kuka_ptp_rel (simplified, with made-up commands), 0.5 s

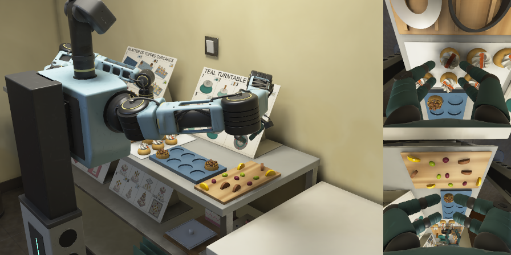R joints 107 61 -106 101 111 -78 -144, 480 -236 166, 0 28 -96, -100 -1 0, 18, tips 19 -17 109, 19 17 109, -19 17 109, -19 -17 109. L joints 103 60 -116 113 -89 73 52, 437 248 66, 0 -1 -100, 100 1 0, 43, tips 19 30 131, 19 -29 131, -19 -30 131, -19 30 131. Torso joints 709. Base. Camera -552 -1180 774, 60 70 -37, 76 -65 -1

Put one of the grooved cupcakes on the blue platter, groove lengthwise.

R: PTP_REL {A1 -0.01, A2 -0.04, A3 0.00, A4 0.03, A5 -0.03, A6 0.02, A7 0.06}
R: GRIP(18.7)
L: PTP_REL {A1 -0.09, A2 0.71, A3 0.08, A4 -0.25, A5 -0.07, A6 0.11, A7 -0.90}
L: GRIP(42.1)
